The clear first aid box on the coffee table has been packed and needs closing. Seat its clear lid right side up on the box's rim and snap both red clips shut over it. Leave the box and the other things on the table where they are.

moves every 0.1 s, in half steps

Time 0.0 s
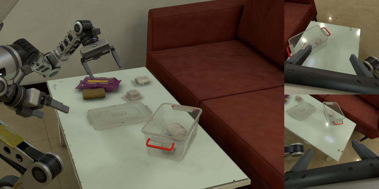C526 R429653538561564547578461452110e369666465 L462660631544566440412521458110e392674688

hold
R500494500 L500494500
R500482500e500482500 L500482500e500482500
R500464500e500464500 L500464500e500464500
R500452500e502454500 L500452500e502454500
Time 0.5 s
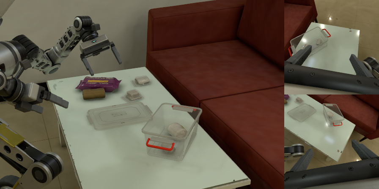C526 R429649538561564547578461452110e369662465 L462655631544566440412521458110e392670688

R500450500e504452499 L500450500e504452501
R500452500e504452499 L500452500e504454501
R500456500e502456500 L500456500e502458500
R500460500e498460500 L500460500e498460500
R500470500e492466501 L500470500e492464497
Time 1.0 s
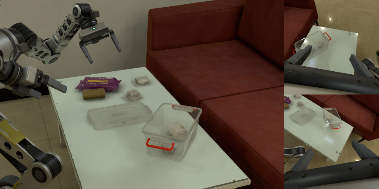C526 R429635538561564547578461452110e370650465 L462642631544566440412521458110e393658688

R500486500e492482499 L500486500e490480497
hold
hold
hold
hold
hold
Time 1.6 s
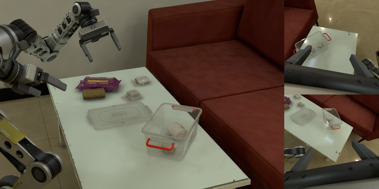C526 R429635538561564547578461452110e369648465 L462641631544566440412521458110e392655688

L500500500
L502502498502502500500
L503506494506504497500
L507510491507508495500
L509514491509510495500e510500499
L511518489511512495500e514502496
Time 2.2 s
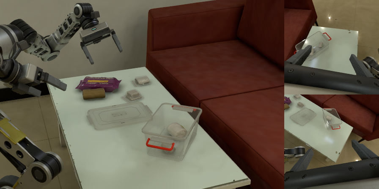C526 R429635538561564547578461452110e369648465 L463642630543568441411525463110e393654688

L510522485515514492500e516500498
L512524480519518490500e516496502
L514528480521520487500e520496499
L513532478523522487500e520496499
L513536476525526487500e522494499
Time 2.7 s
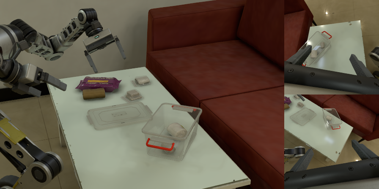C526 R429635538561564547578461452110e369648465 L466650625540574446409539485110e398654688

L513538476528530484500e524492499
L513540476530532482500e526492497
L511542476534536482500e528490498
L509546477536538481500e528488498
L507548479538540481500e526486501
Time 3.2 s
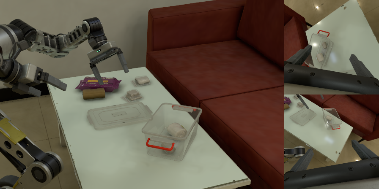C526 R429635538561564547578461452110e369648465 L470662618537582458418551527110e405651687

L508550481538544479500e526484499
L506552483540548479500e526484499
L502554488544550478500e526482499
L501552490546552478500e528480496
L499552496546556480500e526480497
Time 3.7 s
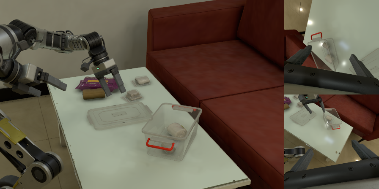C526 R429635538561564547578461452110e369648465 L471676614539589475452543576110e413646687

L498552500548558482500e524478499
L495552507550560482500e522476499
L493550511550562482500
L490550517551562486500
L491546523553562487500e518470502
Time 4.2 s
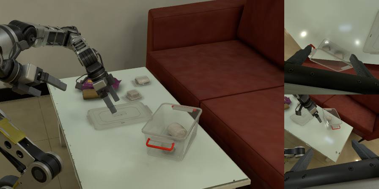C526 R429635538561564547578461452110e369648465 L470690616544589493508503600110e418640687

L489544528553564487500e516466502
L486542534553564489500e512466502
L482540536553564491500e510468503
L483536542554564493500e508468501
L481532545554564497500e504470503
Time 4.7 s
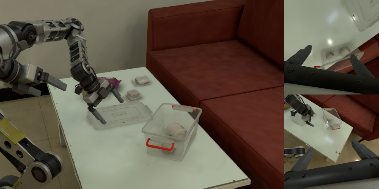C526 R429635538561564547578461452110e369648465 L467700624553585507555460573110e421631688

L478530549554562499500e504468503
L476526551552560499500
L474522552551558502500
L470520552549556504500
L468516552547552504500
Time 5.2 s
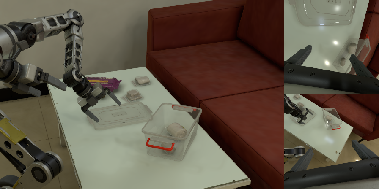C526 R429635538561564547578461452110e369648465 L460707639560579516580439500110e421622689

L466514551545550506500
L466512551543548509500e494474503
L466508549541546509500e489476507
L465506545537544507500e487476508
L461506543535540510500e489478505
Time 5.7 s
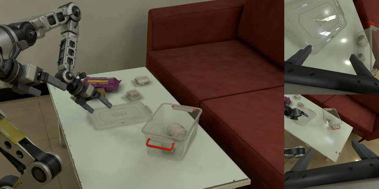C526 R429634538561564547578461452110e369648465 L451710652562576519570456444110e419615691

L461506543534536510500e487478508
L463502539530534510500e486480504
L466500535528532511500e486480504
L466502531526528511500e490484503
L469500526521524509500e488486503
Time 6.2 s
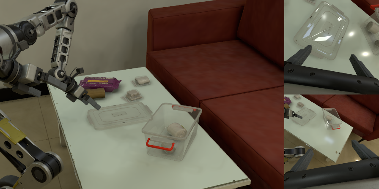C526 R429635538561564547578461452110e369648465 L441710662561576520551482416110e416610692

L471500524519522508500e491484505
L474498519515520506500e490486503
L478498517513516506500e492490501
L481500512511512505500e496492502
L485500510508510503500e496494502
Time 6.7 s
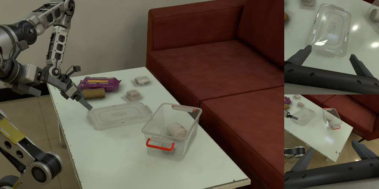C526 R429635538561564547578461452110e369648465 L435710667560577521537496407110e413607693

L491500507506508503500
L496500502
L498500500
hold
hold
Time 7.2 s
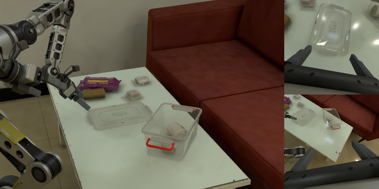C526 R429635538561564547578461452110e369648465 L433710668559578521533500406110e413606693

L498526502
L499552504
L497564506
L497562506
L497562506
